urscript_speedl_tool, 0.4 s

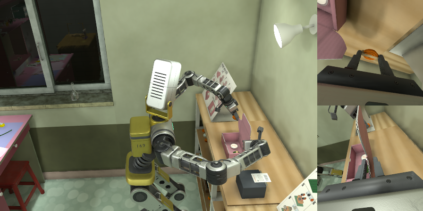R 446 985 1275, -2 47 88, 100 0 2, 20. L 439 997 1556, 45 89 10, -22 0 98, 50. Base. Camera 1121, -2 50 87, 100 4 0

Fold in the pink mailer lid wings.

speedl(in_tool([-0.012, 0.001, -0.022, 0.00, 0.00, 0.00]), a=5) # right
rq_move(228) # right
speedl(in_tool([0.112, -0.188, -0.043, 0.12, 0.01, 0.25]), a=5) # left
rq_move(149) # left
set_base([0.000, 0.000, 0.000])
